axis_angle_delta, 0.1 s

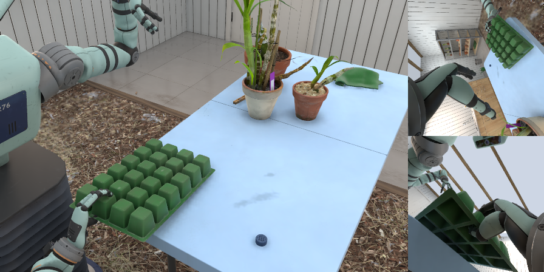R 410 74 53, 10 99 -8, 1 8 100, 18, tips 14 32 100, 17 62 105, 3 63 104. L 263 467 334, 63 34 -70, -47 88 -1, 81, tips 13 10 103, 18 -89 104, 3 -90 105. Camera 955 -357 683, -45 70 -56, 84 54 0

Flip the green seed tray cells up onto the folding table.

right position: 0.1 0.2 1.8; rotation: 1.00 0.02 0.00 1.8; gripper: 0.0; thumb: 0.0 1.3 -0.4; index: 0.0 -2.4 -0.8; middle: 0.0 -1.3 -0.4
left position: 0.0 0.0 0.0; thumb: 0.0 0.0 0.0; index: 0.0 0.0 0.0; middle: 0.0 0.0 0.0
